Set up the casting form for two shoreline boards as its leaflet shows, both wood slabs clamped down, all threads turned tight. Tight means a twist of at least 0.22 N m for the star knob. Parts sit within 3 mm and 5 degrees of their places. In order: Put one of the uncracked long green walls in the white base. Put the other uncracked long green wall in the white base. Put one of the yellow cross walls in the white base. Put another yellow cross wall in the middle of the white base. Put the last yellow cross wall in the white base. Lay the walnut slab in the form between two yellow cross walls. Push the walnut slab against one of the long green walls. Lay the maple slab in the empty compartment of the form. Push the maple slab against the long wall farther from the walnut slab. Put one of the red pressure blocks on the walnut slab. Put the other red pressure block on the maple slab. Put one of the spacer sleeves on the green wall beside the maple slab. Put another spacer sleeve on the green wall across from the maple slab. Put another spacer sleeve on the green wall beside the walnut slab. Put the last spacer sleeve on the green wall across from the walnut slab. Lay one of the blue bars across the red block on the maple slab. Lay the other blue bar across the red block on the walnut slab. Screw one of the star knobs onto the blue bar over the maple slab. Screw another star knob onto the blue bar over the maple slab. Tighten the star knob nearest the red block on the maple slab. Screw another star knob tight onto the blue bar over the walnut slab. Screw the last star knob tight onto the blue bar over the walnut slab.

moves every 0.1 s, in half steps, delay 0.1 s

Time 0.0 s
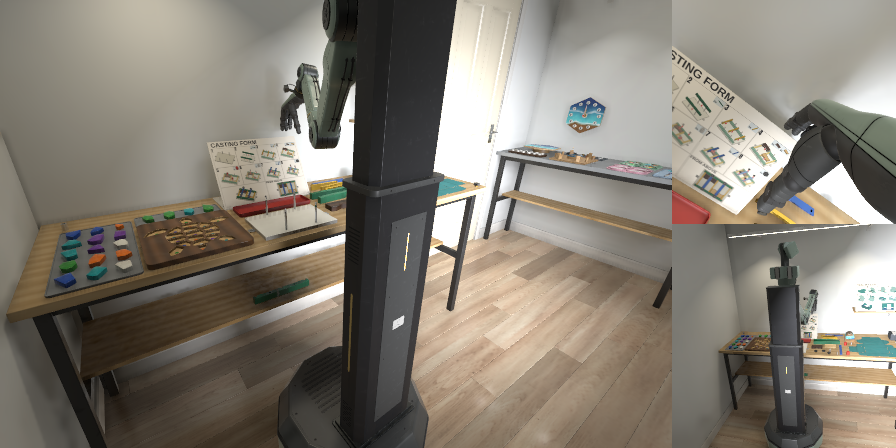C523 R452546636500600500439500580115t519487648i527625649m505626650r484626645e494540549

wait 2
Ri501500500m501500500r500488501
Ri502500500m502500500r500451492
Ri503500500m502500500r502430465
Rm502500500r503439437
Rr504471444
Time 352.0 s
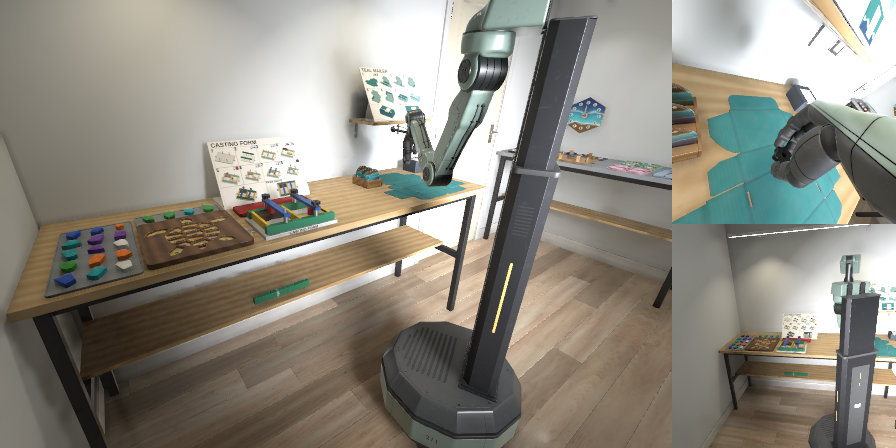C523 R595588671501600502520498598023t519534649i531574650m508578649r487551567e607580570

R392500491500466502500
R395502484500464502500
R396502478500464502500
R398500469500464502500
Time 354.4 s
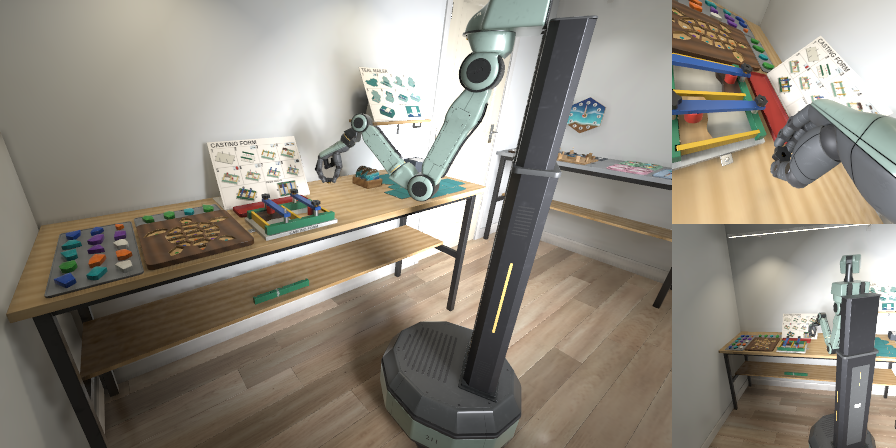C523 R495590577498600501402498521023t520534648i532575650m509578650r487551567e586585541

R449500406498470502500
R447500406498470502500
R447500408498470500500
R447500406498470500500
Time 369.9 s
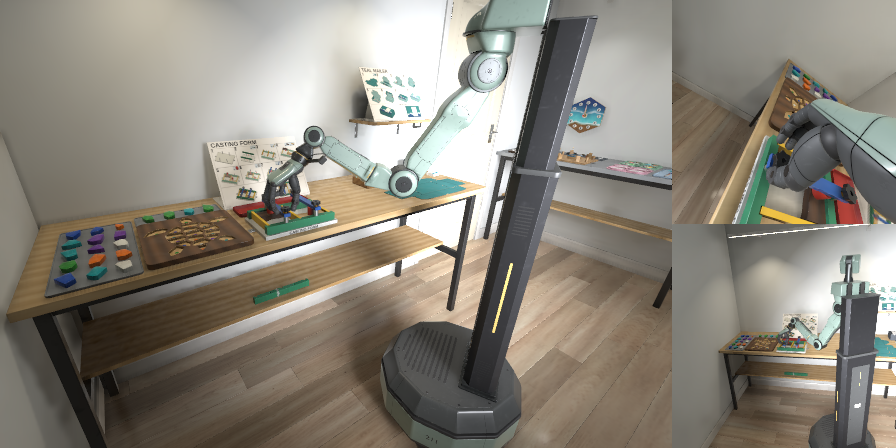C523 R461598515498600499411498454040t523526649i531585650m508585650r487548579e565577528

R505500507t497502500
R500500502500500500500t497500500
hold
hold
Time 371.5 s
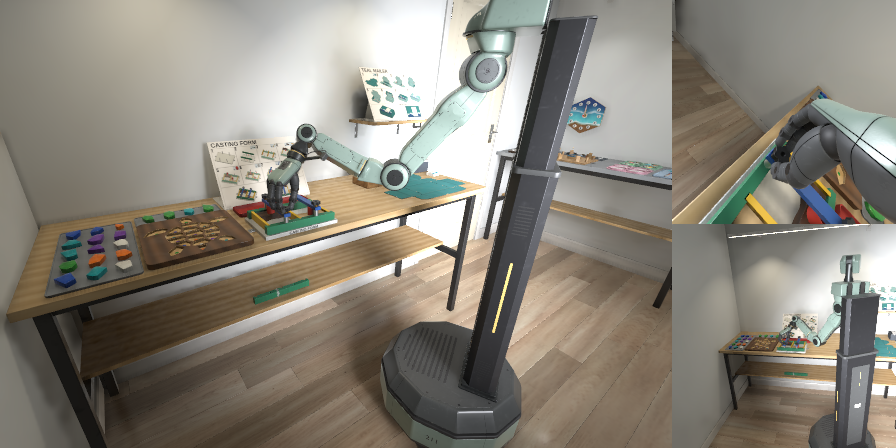C523 R462598516498600498435497424026t519533648i531578650m508579649r487548578e558572533

R500500500500570500500t503523493i498490497m500489496r500500496
R502500498500576500500t503521494i498491498m500490497r500500497
R500500498502574500500t505524493i498490497m500489496r500500497
R500500500502574500500t507527491i498488496m499487495r500501497
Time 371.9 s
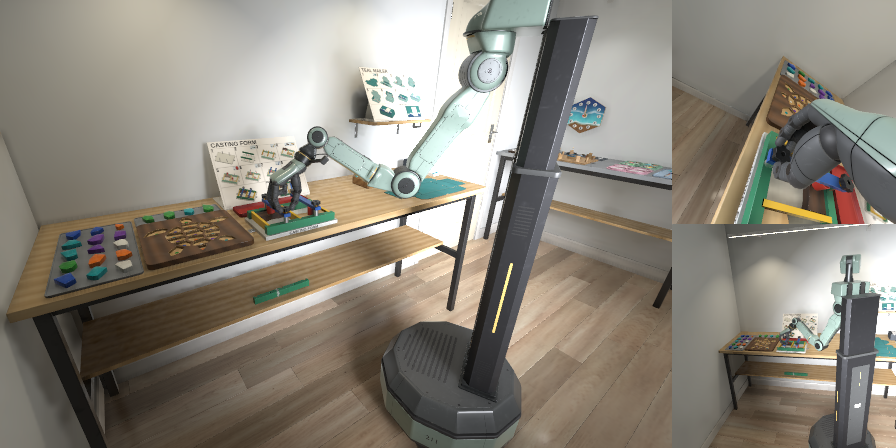C523 R462598515498600499404498472024t516535648i531577649m508578649r487548573e568578527

R500500500500574500500t508529490i498488496m499486494r500501497
R500500500500574500500t509530490i498487496m499485494r500501497
R500500502502560502500r500501497
R500500502502530502500t511529490
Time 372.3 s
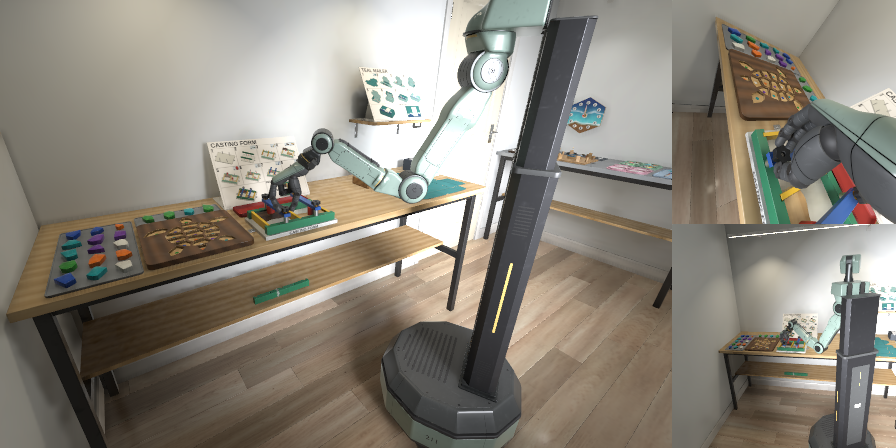C523 R462598515498600500402498520023t514535648i531576649m508578649r487550570e570580522

R500500502500510500500
Rt513529489r500502499
hold
R498500502502512500500
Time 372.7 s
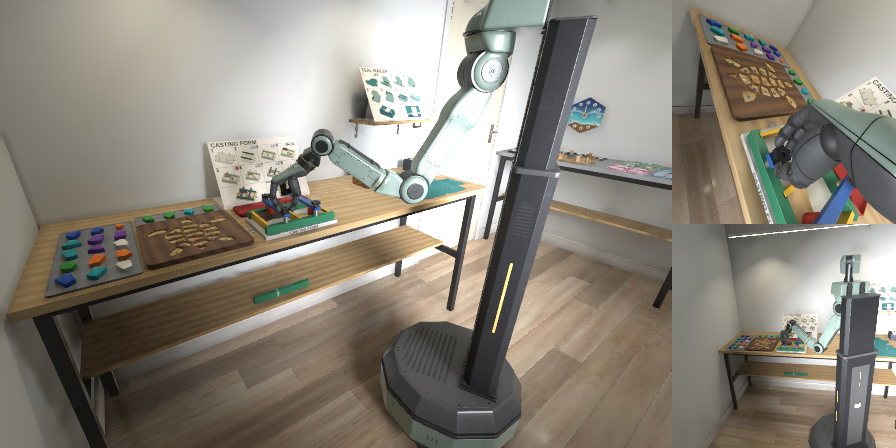C523 R462598515497600500404497527022t515536647i532576649m508578649r487551568e570580520

R498500502502538498500
R500500502500546500500
R500500502500528500500t513529490i496487496m499484494
hold
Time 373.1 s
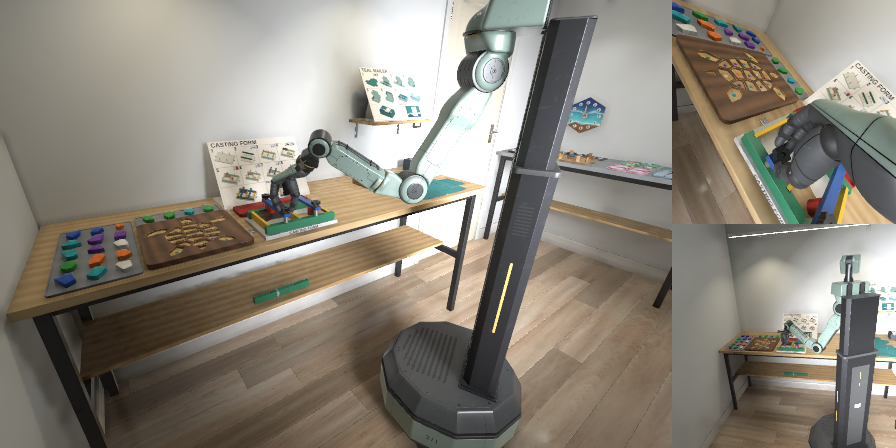C523 R462598515497600501413497549023t515536647i532576649m508579650r487552568e568578517

hold
R500500502500536500500t514530489m499483493
R500500502500570500500
R500500502500566498500
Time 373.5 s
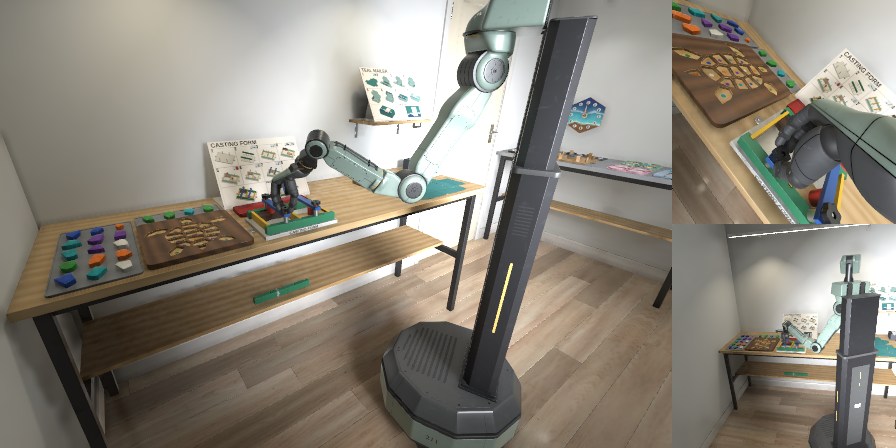C523 R462598515497600501423497564023t516535648i531577649m508578650r487552568e567578515

R498500500500534500500
Rt515530489i497484494m500489495
hold
hold
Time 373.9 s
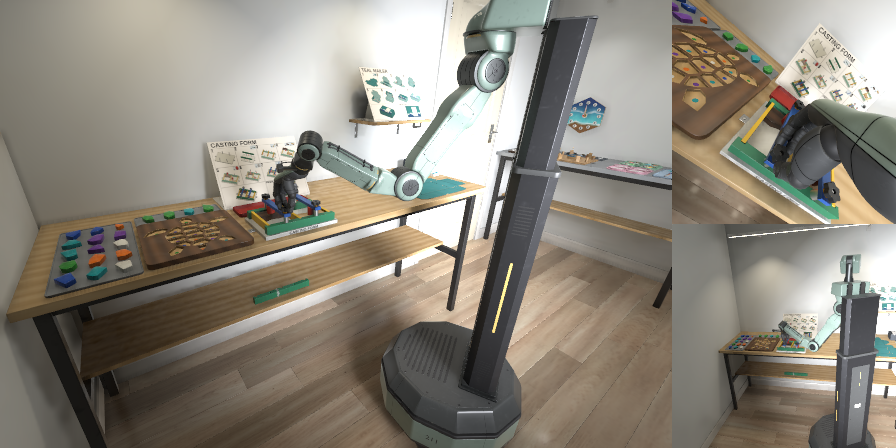C523 R462598516498600502439497580022t516535648i531578650m508575649r487552568e562574512

Rt509517495i498491497m499493497
R495498497t501502500i500499500m500499500
Rt500499500i500501500m499500500
Rm500501500
Rt502500500i500501500
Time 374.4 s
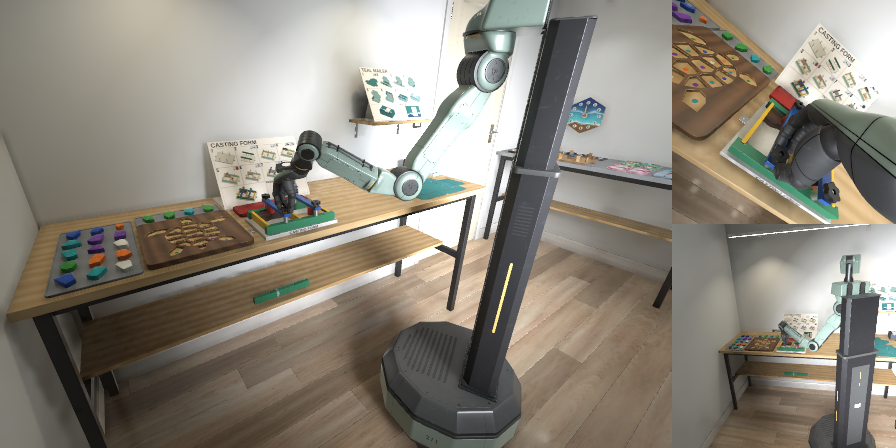C523 R462598516498600502440497580026t514533648i531580650m507577649r487552568e562574512

R498498498500494498500t502500500i500501500m500501500
R500498498500466498500t502497499i500505500m500504499
R500500500500436500500t503492500i500508500m501509500r500498505
R502500502498424500500t504492500i500506500m501510500r500497508
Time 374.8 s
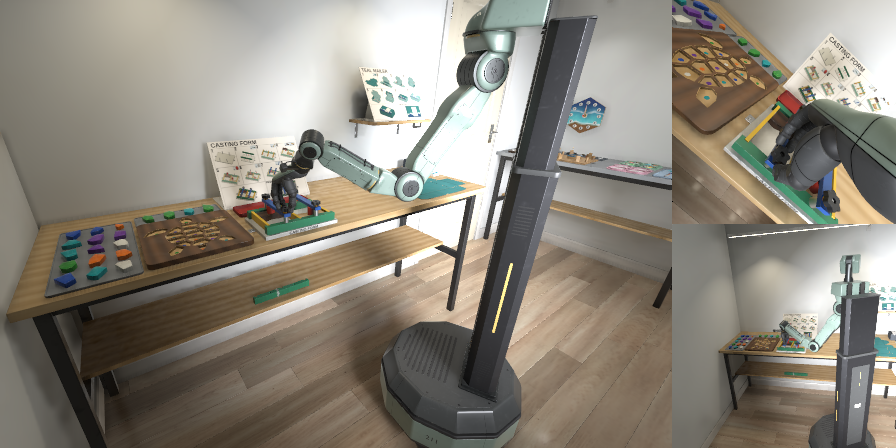C523 R462598515499600502426498568031t516531647i531582650m507580649r487552568e563575513

R502498502498424500500t503495501i500502500r500497508
R500500502498432502500t501499501m500502501r500499506
R500502500498460502500t500501501m500499501r500499504
R500500500498486500500r500500503
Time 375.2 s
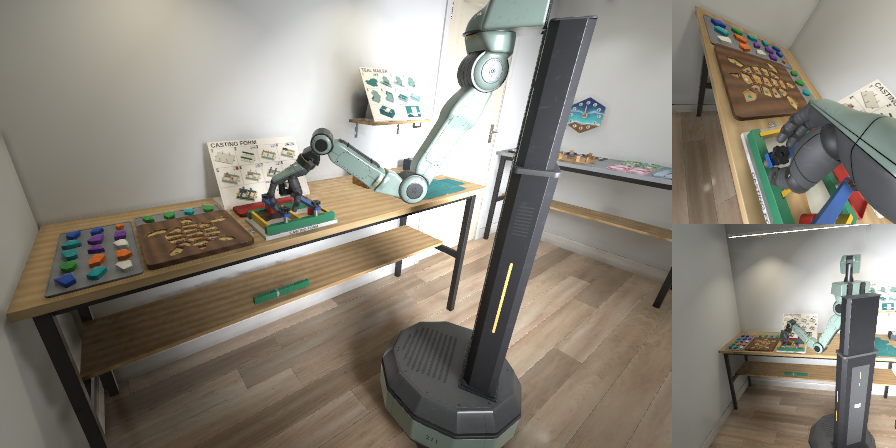C523 R462598516498600501402498522044t519524648i531586650m508588650r487549577e570579520

Rm500499500
R500500500500500500500r500500501
Rt500502500m500498500
R500502502t500506500i500496501m500495500
Rm500495500
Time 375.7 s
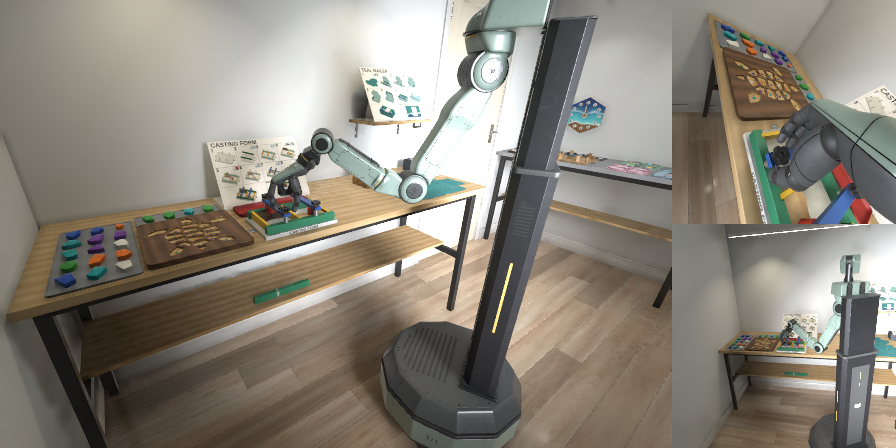C523 R462598515498600500402498519042t519526649i531586650m508587650r487548579e570580521

R500502500t500505500i500495500m500494500
Rt500505500i500494500m500494500
Ri500493500m500495500
Rt500499500m500499500
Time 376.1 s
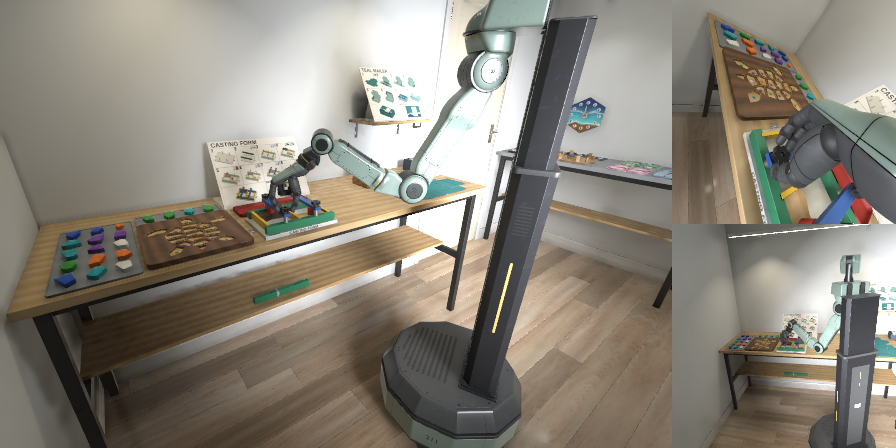C523 R462598516498600500402498519029t519532649i531580650m508579650r487548579e570580521

Rt501506499i499496499m500496499
R502500500500506500500t502519495i498492497m499491496r500500498
R502500500500532500500t503526492i498489496m499488495r500500496
R500500500500558500500
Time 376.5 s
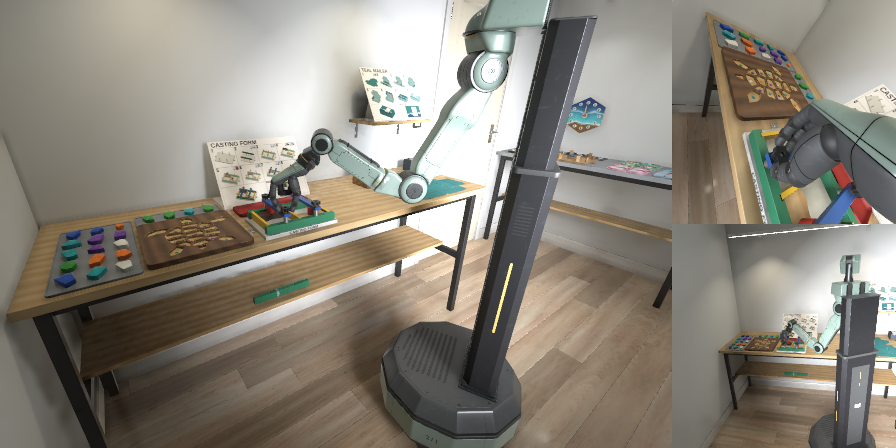C523 R462598516498600500403498524025t519534649i531578650m508578650r487548578e570579520

R500500500500572500500i498488496m500488496r500500496
R500498500502578500500t506524492i498487496m500487495r500500497
R500498500502574500500t509527491i497486495m499485494r500500497
R500498500502546500500t512530490i497485495m499483493r500501497
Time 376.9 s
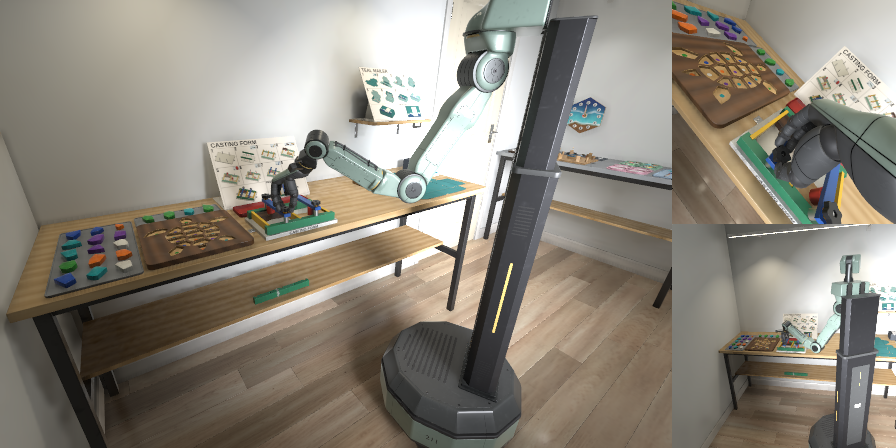C523 R462598515498600501425498566023t513536648i532576650m508578650r487548574e566577514

Rt514531489i496483495r500501497
Rt515531489r500501497
Rt516531489r500501497
Rt513524493i497487496m499489496
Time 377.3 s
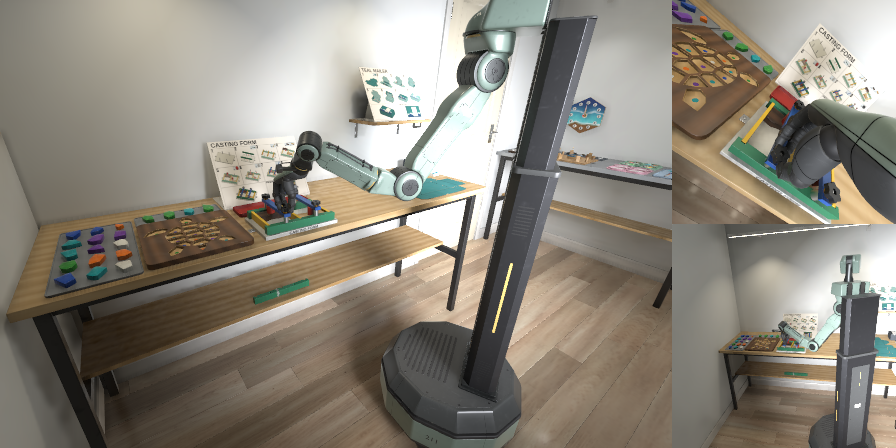C523 R462598516498600502440497580021t511536647i531577650m508576649r487549570e562574512

Rt504508499i499495499m500496499r500500501
R498496498t500499500i501500500m500501500
Ri500501500
Rm500501499
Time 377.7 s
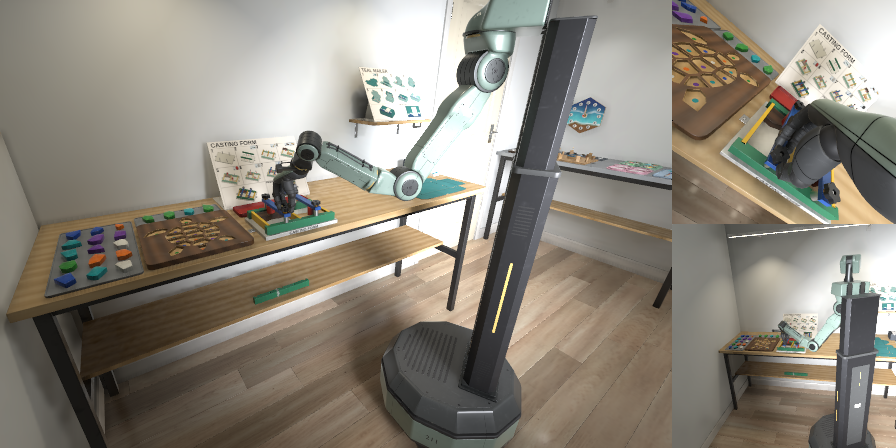C523 R462598516498600502439497580024t510534648i532578650m508577650r487550570e562574512

Rt501500500i500501500
Rt501498500i500503500m500502500
R500498500t504493500i500507499m500506500r500499503
Rt507489500i499509499m500511500r500499506
Rt507488501i499510500m500513500r500499507
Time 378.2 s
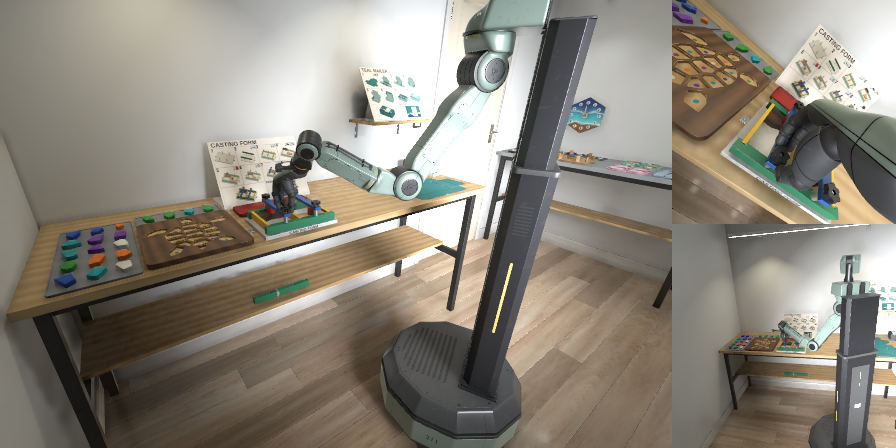C523 R462597515498600502439497580033t513530648i532583650m508582650r487549572e562574512

R500496502t505489501i499510500m500512500r500500506
R503480507i500508500
R511464516498498500500t501496500r500500502
R525454542498494498500i500502500
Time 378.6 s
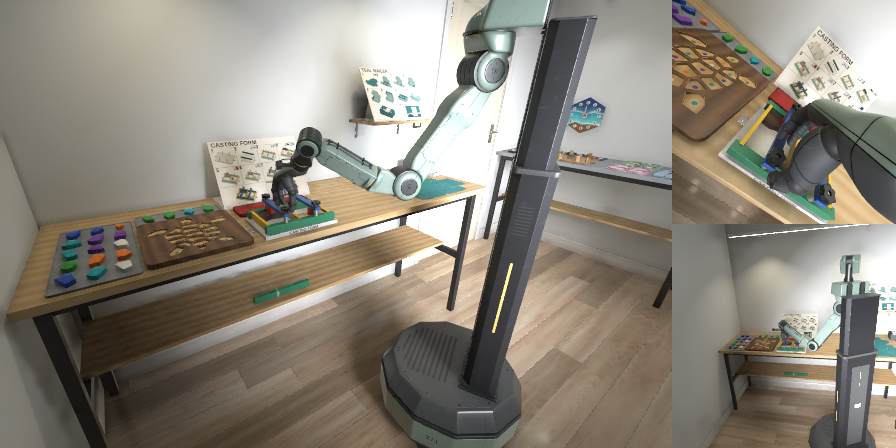C523 R463593517498600502439498579059t519517649i531595650m508596650r487549579e561574512

R537452566500488498500
R546458581500486498500
R550466588500486498500
R550470588500486498500
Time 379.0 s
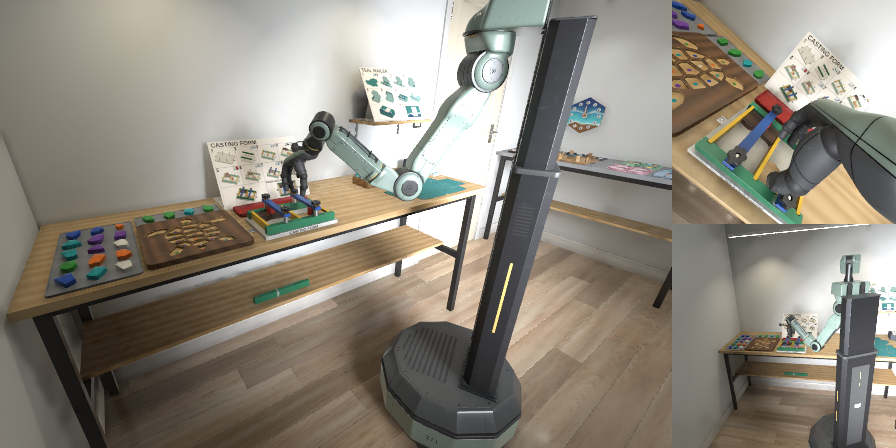C523 R472584534499600501431499573060t519517648i531596650m508596650r487548579e566577521

R549472586500486498500
R550472588500486498500
R550472588500486498500
R550474588500486498500
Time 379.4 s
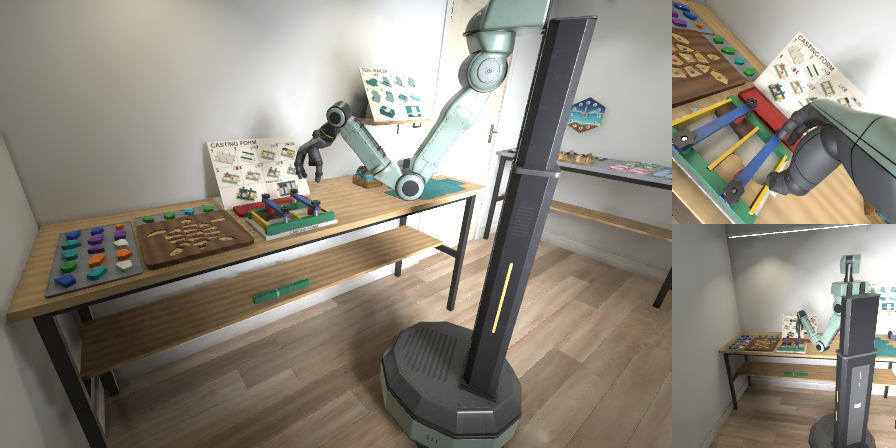C523 R482578551499600500424499565060t519517648i531596650m508596650r487548579e570580528

R547478583500488498500
R535490563500492500500
R522502540500494500500
R512506520
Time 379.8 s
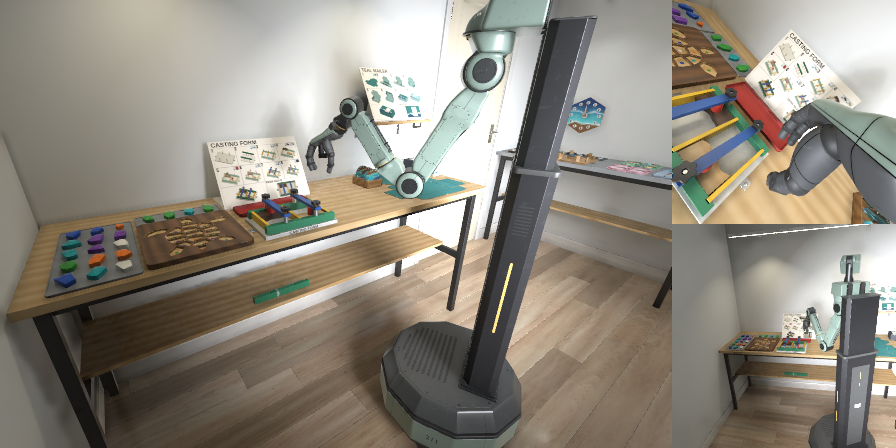C523 R491575567499600499419500559060t519517648i531596650m508596650r487548579e574581537

R503502507
hold
R500500500
hold
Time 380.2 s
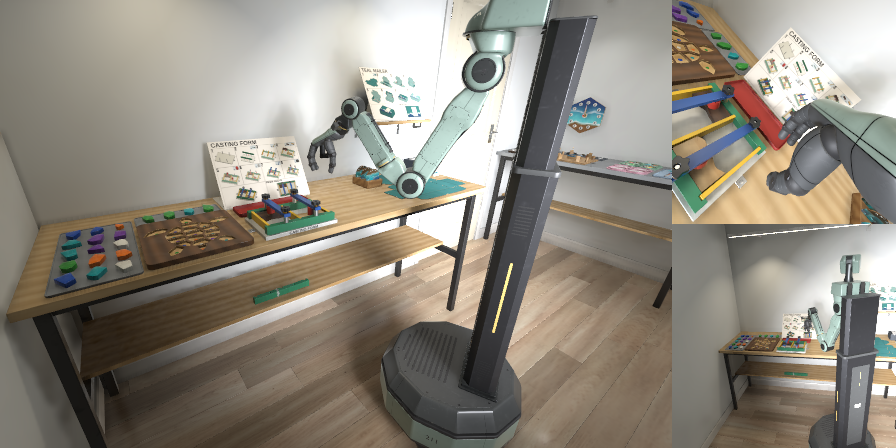C523 R492575569500600500419500558060t519517648i531596650m508596650r487548579e575581538

hold
hold
hold
hold
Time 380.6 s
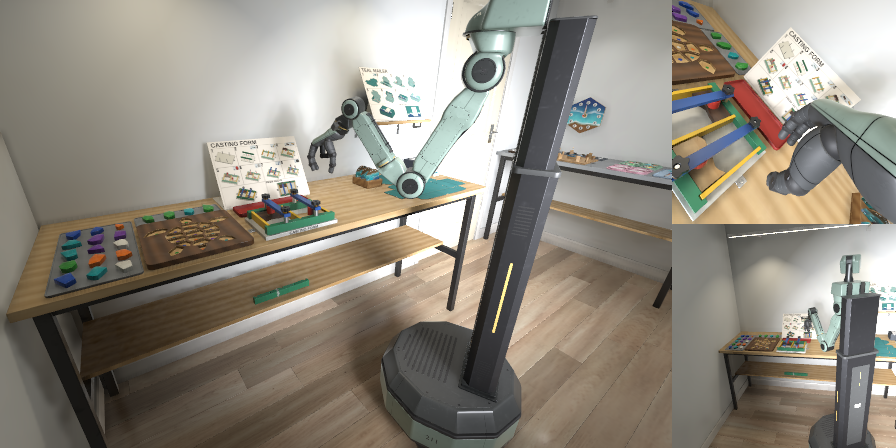C523 R492575569500600500419500558060t519517648i531596650m508596650r487549579e575581538

hold
hold
hold
hold
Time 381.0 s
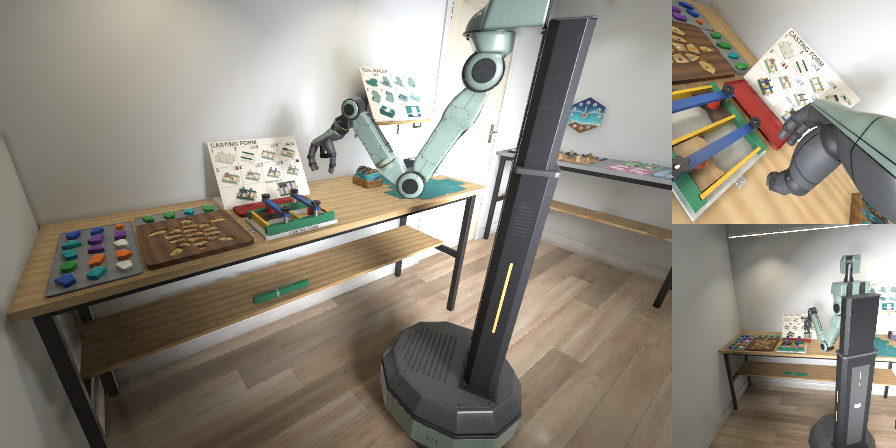C523 R492575569500600500419500558060t519517648i531596650m508596650r487548579e575581538

done
